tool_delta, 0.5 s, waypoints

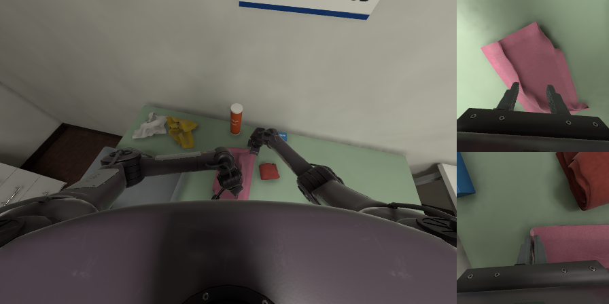R 156 817 444, 5 98 17, -25 18 -95, 4. L 8 717 191, 2 99 12, -72 -7 69, 50. Base. Head 0 62. Camera 856, 0 88 47, 100 0 0

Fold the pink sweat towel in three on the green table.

R500500500500500500496 L478551503497495531500 B500501500
